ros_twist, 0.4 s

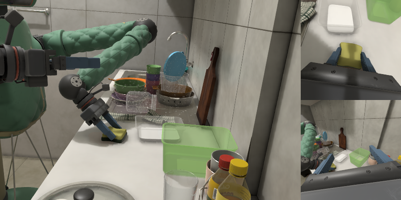R 503 -527 305, 76 64 -7, 64 -74 22, 110. L 541 -250 23, 72 -11 -69, -16 -99 0, 58. Camera 663 -1114 423, -1 95 -31, 100 3 7

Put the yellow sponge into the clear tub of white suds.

right_twist: {linear: {x: 0.000, y: -0.001, z: 0.000}, angular: {x: 0.00, y: 0.00, z: 0.00}}
right_gripper: {position: 0.110}
left_twist: {linear: {x: 0.020, y: -0.014, z: -0.001}, angular: {x: 0.00, y: 0.00, z: 0.00}}
left_gripper: {position: 0.057}
